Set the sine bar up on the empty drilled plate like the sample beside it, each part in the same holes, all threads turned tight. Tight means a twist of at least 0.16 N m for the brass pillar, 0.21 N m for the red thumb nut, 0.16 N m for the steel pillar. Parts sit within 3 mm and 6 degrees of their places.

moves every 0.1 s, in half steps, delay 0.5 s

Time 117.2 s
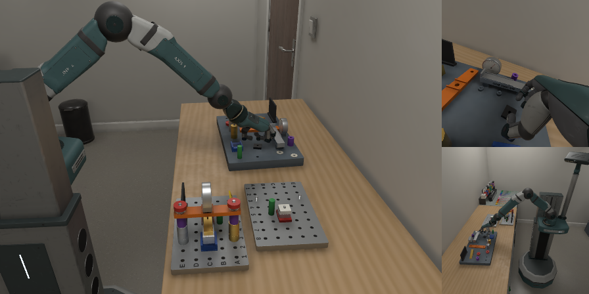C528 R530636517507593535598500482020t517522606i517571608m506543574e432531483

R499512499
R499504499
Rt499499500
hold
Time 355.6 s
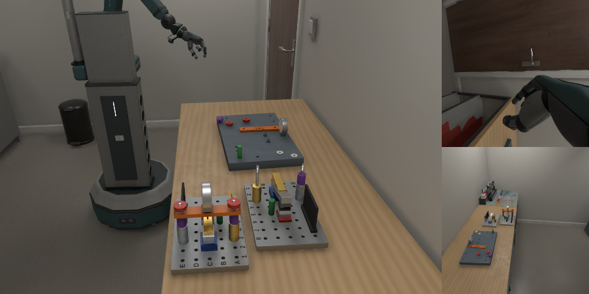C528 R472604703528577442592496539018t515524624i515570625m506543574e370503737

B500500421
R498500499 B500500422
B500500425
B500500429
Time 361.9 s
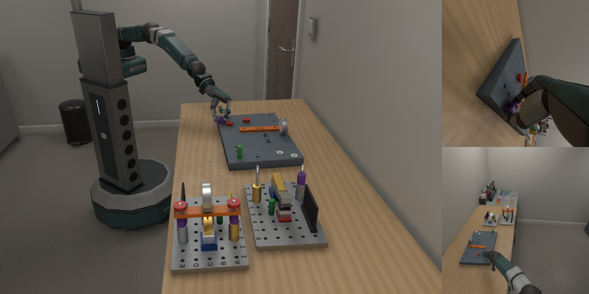C528 R498638574492577436598495482007t515530624i516561626m506544573e419570674

R500486500t502513496m500500497
R500482500
R500482500
R500480500t501513496m500500497
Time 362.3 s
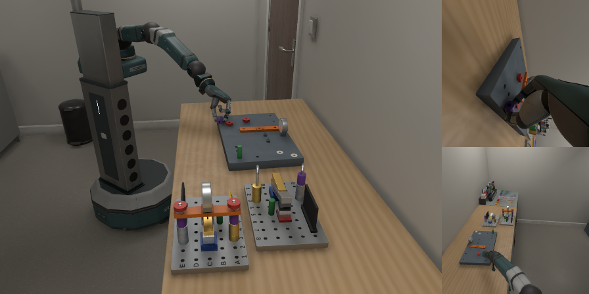C528 R498638574492577436598495482006t515531624i516561626m506544569e419570674

R498480502
R498480500
R500482500m500501498
hold
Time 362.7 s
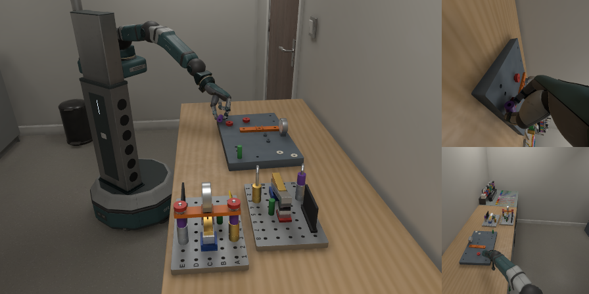C528 R498635574492577436598495482006t515531624i516561626m506544566e418568674

hold
hold
hold
R495496503502502500500
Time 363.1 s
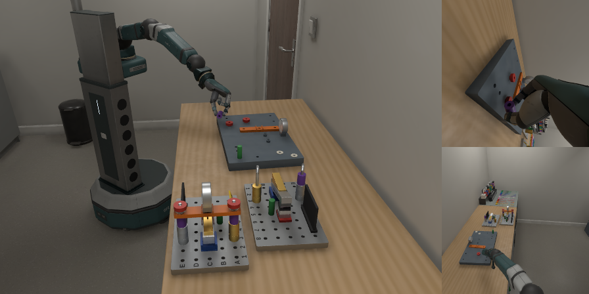C528 R498631574492577436598495482006t515531624i516561626m506544564e418566675

R491492509506504499500
R486488514510506497500
R483484520514510498500
R481482524519512497500
R479480523519514495500
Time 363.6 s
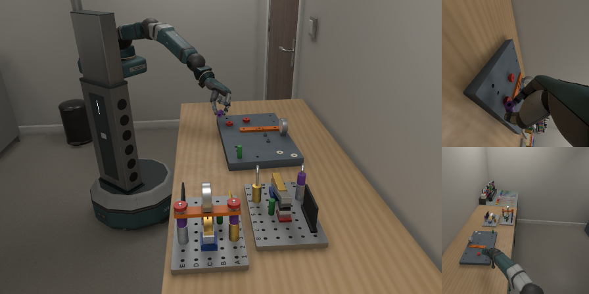C528 R498630574492577437598495482007t515531624i516561626m506545562e418565675

R479482521519516495500
R479484521521518495500
R481484522521520493500
R481484520521520493500
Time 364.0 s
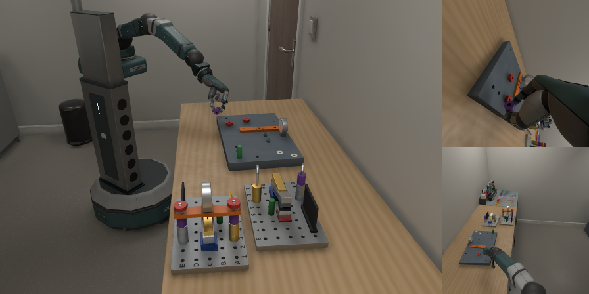C528 R495628578490582444597496476007t515531624i516561626m506545562e417560676

R481484518519520491500
R481486518519522491500
R482486516519524491500
R482486516519524491500
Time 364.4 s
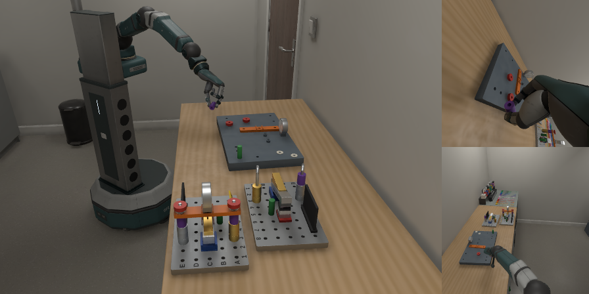C528 R490625583488590458593496464007t515531624i516561626m506545562e415553678

R484486514518524488500
R484488516516526488500
R484488516516526486500
R482488516516528486500
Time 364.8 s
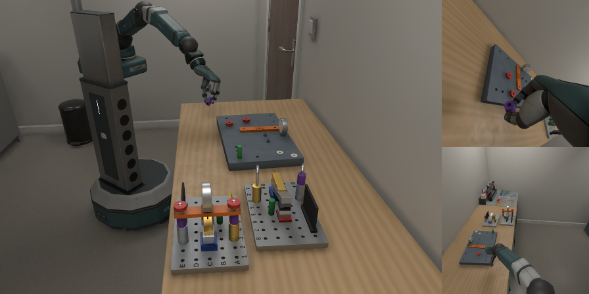C528 R486622588488596473586496449007t515531624i516561626m506545562e412547679

R482488514516528486500
R484490514514528484500
R484488516512528484500
R482490516512528484500
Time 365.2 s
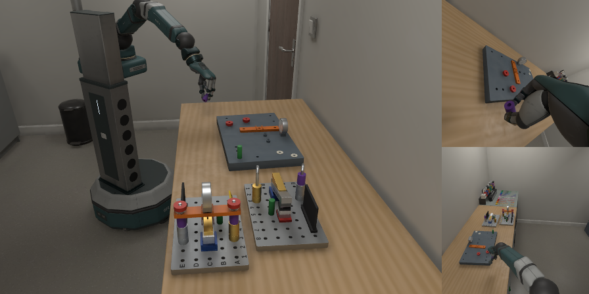C528 R483619591493599487575496434007t515531624i516561626m506545562e410543680

R482490516512528484500
R482490516511528481500
R482488516509528481500
R482488516509526481500
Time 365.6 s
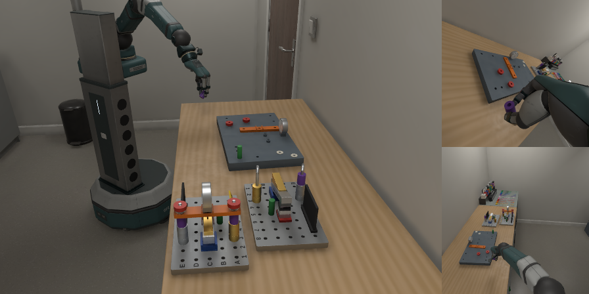C528 R480617595504600499559497419007t515531624i516561626m506545562e407538683

R484490516509526481500
R483490518507524481500
R481490520507522481500
R481490520505522480500
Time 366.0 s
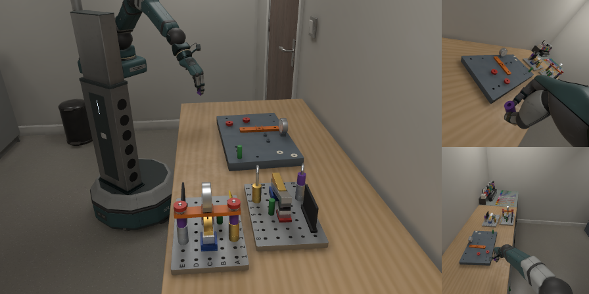C528 R477615599517598505541497409007t515531624i516561626m506545562e404532686

R481490520505522480500
R481490520505520480500
R479490521503520480500
R479488521501518478500
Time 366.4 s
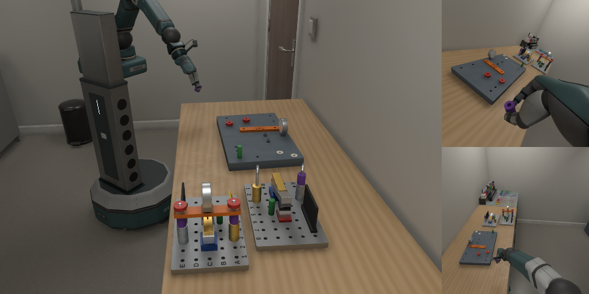C528 R474613602532594506523498403007t515531624i516561626m506545562e400526690

R479488523501518478500
R479488523501516480500
R478488525501514480500
R478488525501514480500
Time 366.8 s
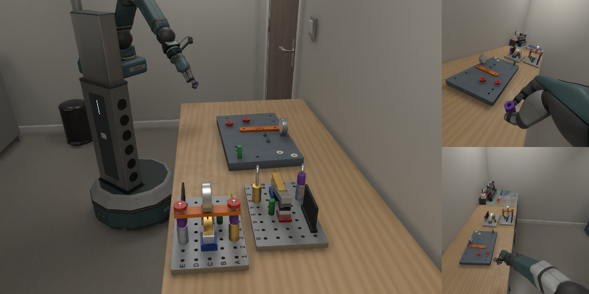C528 R470610606547588503507499400007t515531624i516561626m506545562e396521694

R476486527499514480500
R476486527499512480500
R478488527499510482500
R481490524498508484500
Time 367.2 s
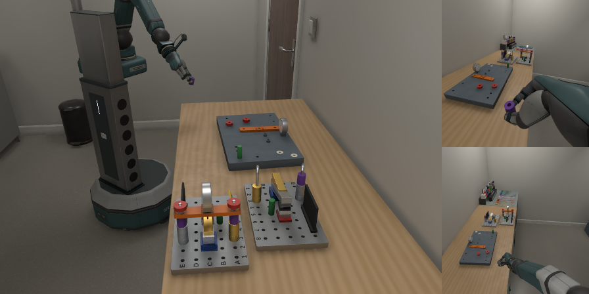C528 R466607611560580496495499400007t515531624i516561626m506545562e392516699

R486492516499506490500
R490494511499504494500
R497496508
R499498504500500498500
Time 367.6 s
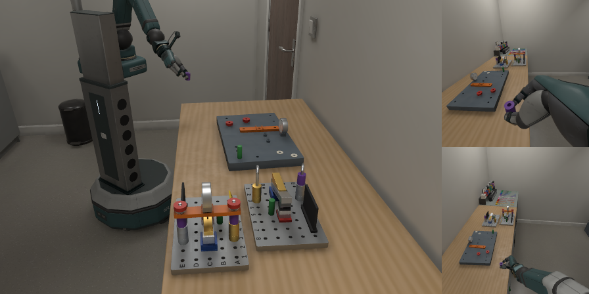C528 R461604616571570490485500401007t515531624i516561626m506545562e388512704

hold
hold
hold
B500500506
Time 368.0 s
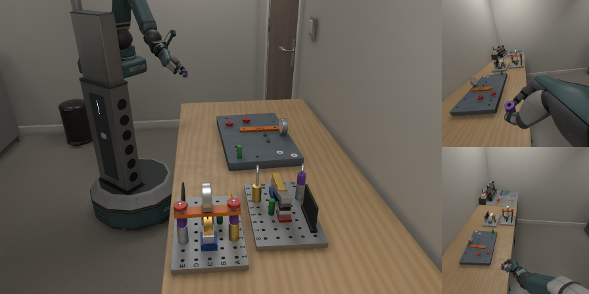C528 R459602619575564486481501402007t515531624i516561626m506545562e386510707

B500500517
B500500531
R502500500 B500500543
B500500554
Rt502513496 B500500563
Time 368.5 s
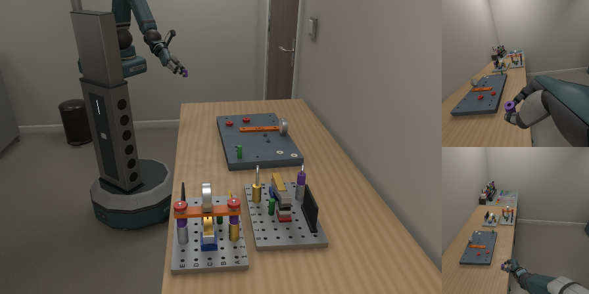C528 R459602620576564486481501402007t515531624i516561626m506545562e386510708

R499500502 B500500570
B500500575
B500500578
B500500578
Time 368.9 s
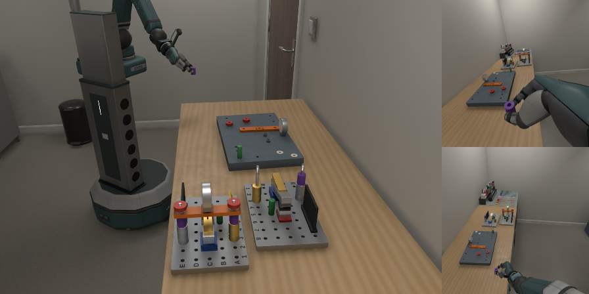C528 R469602630577564494491501400007t515531624i516561626m506545562e387510710

B500500578
B500500575
B500500570
B500500561
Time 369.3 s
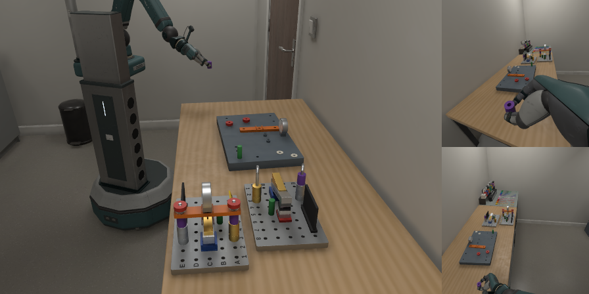C528 R486602656576564510512501401007t516531624i516561626m506545562e390510717

B500500552
B500500542
B500500530
R501500499 B500500517
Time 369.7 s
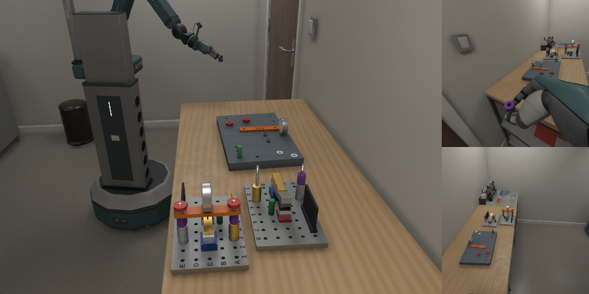C528 R499602688572564527534501406007t516531624i516561626m506545562e391510725

R500500497
B497500500
B493500499
B489500500
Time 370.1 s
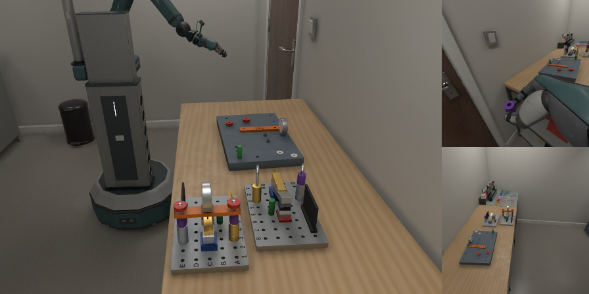C528 R503602709567564537547501412007t516531624i516561626m506545562e391510730

B485500500
B481500500
B477500500
B473500500
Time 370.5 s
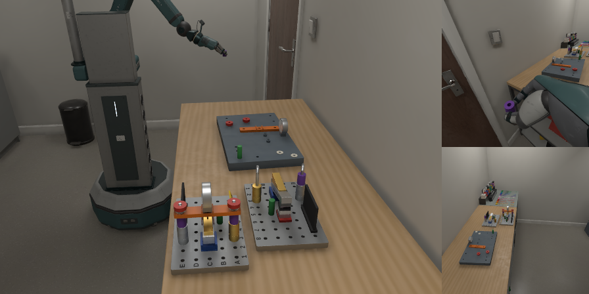C528 R503602711567564538549501413007t516531624i516561626m506545562e391510731

B469500500
B466500500
B462500500
B458500500
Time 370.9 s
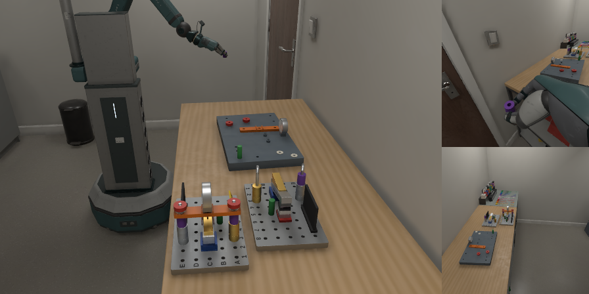C528 R503602704567564538549501413007t516531624i516561626m506545562e391510725

B455500500
B452500500
B448500500
B445500500
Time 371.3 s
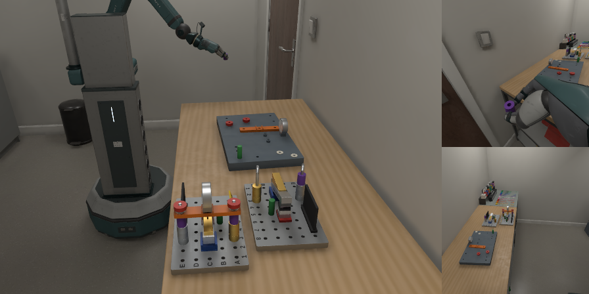C528 R504602690567564538549501413007t516531624i516561626m506545562e392510712

B442500500
B440500500
B438500500
B435500500
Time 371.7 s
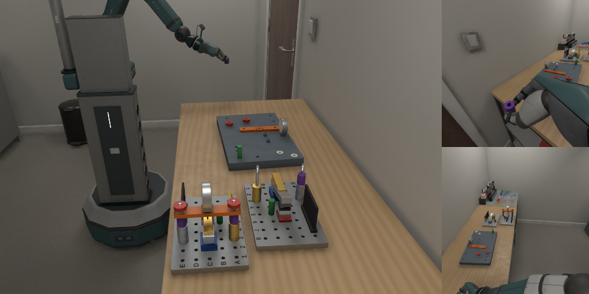C528 R505602671567564538549501413007t516531624i516561626m506545562e393510694

B433500500
B430500500
B428500500
B428500500
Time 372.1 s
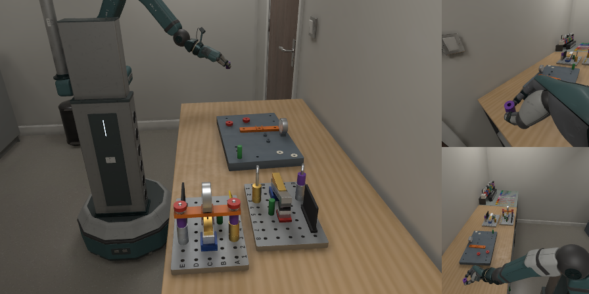C528 R506602646567564538549501413007t516531624i516561626m506545562e394510669

B426500500
B425500501
B424500501
B423500500
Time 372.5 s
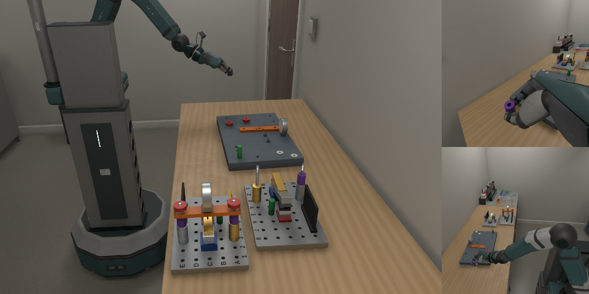C528 R508602617567564538549501413007t516531624i516561626m506545562e395510641

B422500500
B421500500
B421500500
B422500500
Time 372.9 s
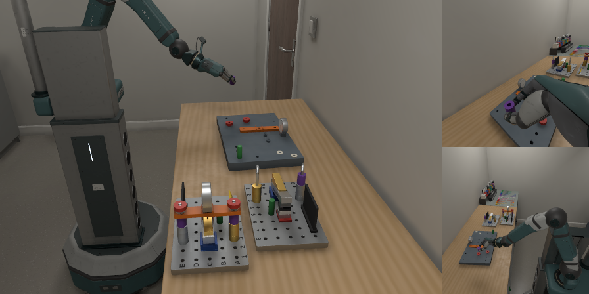C528 R509602586567564538549501413007t516531624i516561626m506545562e397510610

B422500500
B423500500
B424500500
B424500500
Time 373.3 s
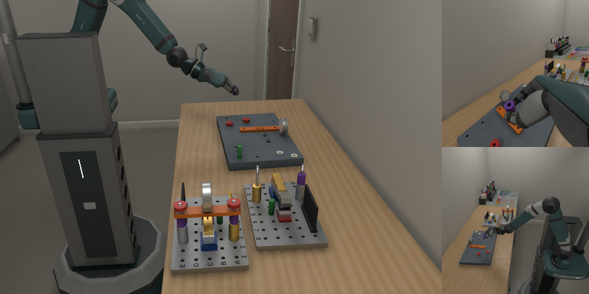C528 R511602553567564538549501413007t516531624i516561626m506545562e398510577

B425500500
B427500500
B428500500
B430500501
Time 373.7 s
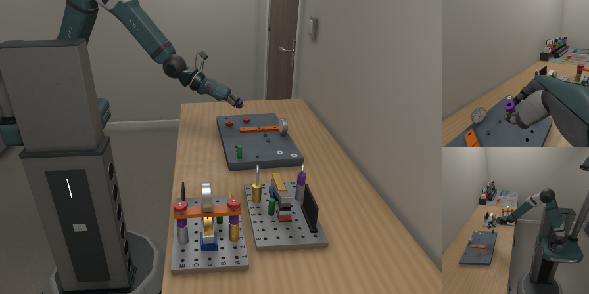C528 R512602520567564538549501413007t516531624i516561626m506545562e400510544

B432500501
B434500500
B436500500
B439500500
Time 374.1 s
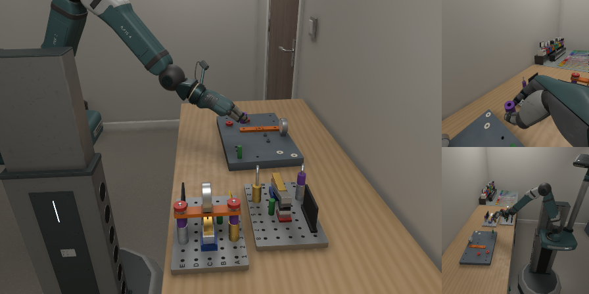C528 R514602489567564538549501413007t516531624i516561626m506545562e402510512

B441500500
B445500500
B447500500
B451500500
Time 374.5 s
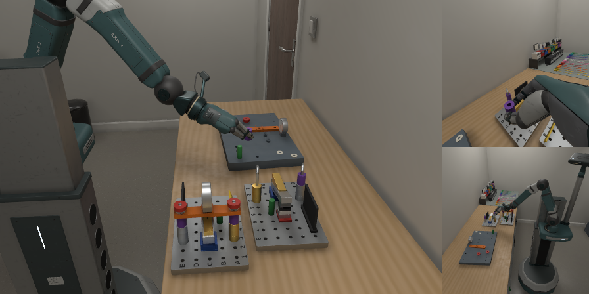C528 R516602460567564538549501413007t516531624i516561626m506545562e403510483

B454500500
B457500500
B460500500
B464500500
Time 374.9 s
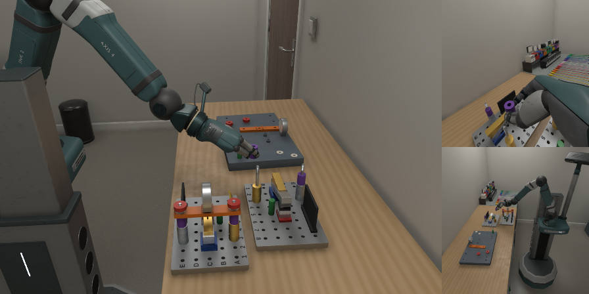C528 R517602436567564538549501413007t516531624i516561626m506545562e404510458

B468500500
B472500500
B476500500
B480500500
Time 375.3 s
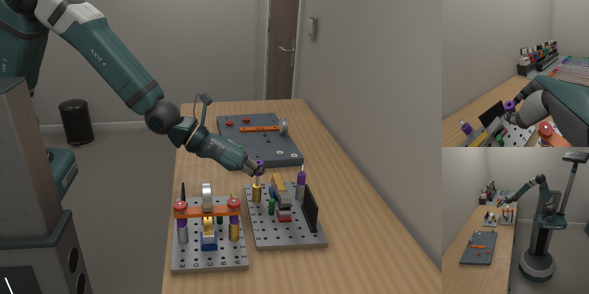C528 R518602416567564538549501413007t516531624i516561626m506545562e405510438

B483500500
B487500500
B492500500
B496500500
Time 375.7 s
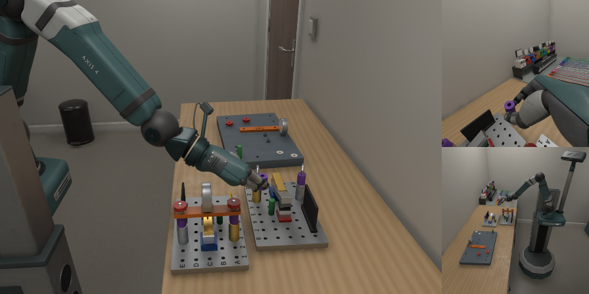C528 R518602403567564538549501413007t516531624i516561626m506545562e406510424

hold
hold
R500500503
R501500516500498500500
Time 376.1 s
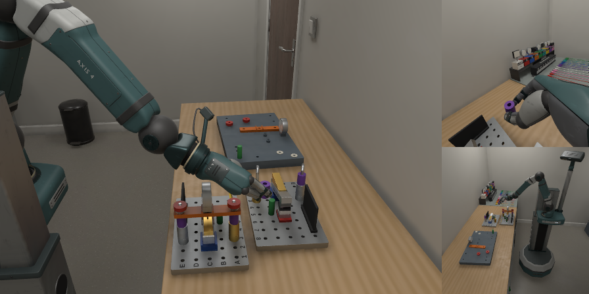C528 R519602396567564538549501413007t516531624i516561626m506545562e406510417

R502498533500494500500
R502498557500490500500
R504498580500484500500
R504498598500482500500
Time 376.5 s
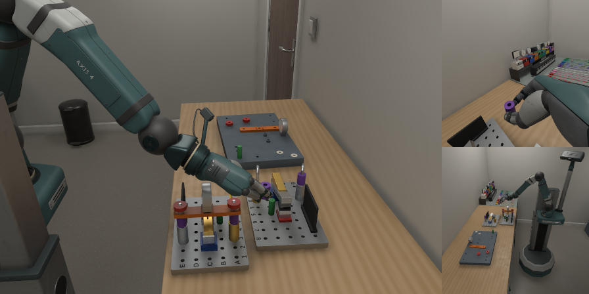C528 R519602396567564538549501413007t516531624i516561626m506545562e407510416

R507500609500478500500
R506500615500478500500
R506504615500478500500
R505512605500480500500
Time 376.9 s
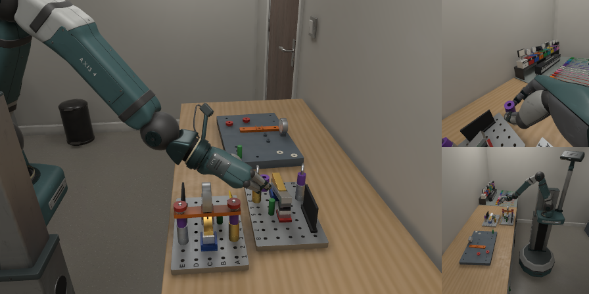C528 R519602405564564542554501416007t516531624i516561626m506545562e406509418

R505520590500484500500
R504530558503490500500
R501536528
R499528511500498500500
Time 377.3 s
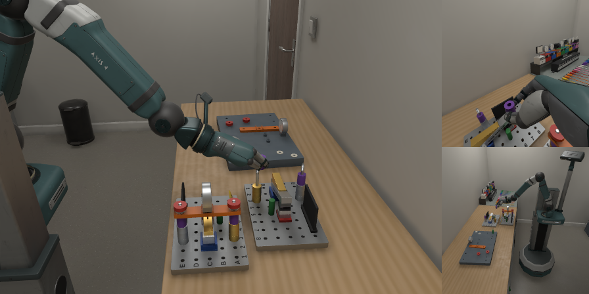C528 R520602427557564551566501425007t516531624i516561626m506545562e406509423

R498516504
hold
R500502500
hold
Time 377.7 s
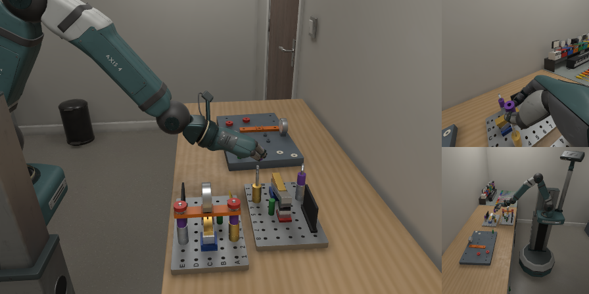C528 R521607443552564557573501432007t516531624i516561626m506545562e410511427

hold
hold
hold
R500502500
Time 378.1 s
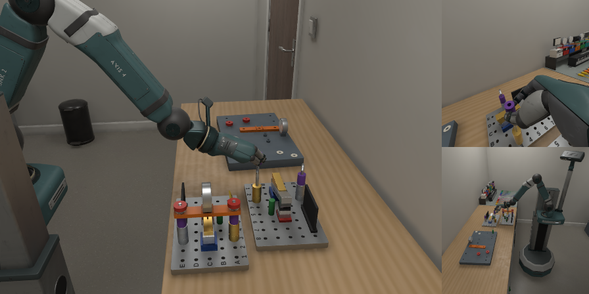C528 R521610444552564557574501432007t516531624i516561626m506545562e413513428

R500506500499500499500
R499508499
R499508499499500499500
R499506501
R499506501
R500504500
R500504500
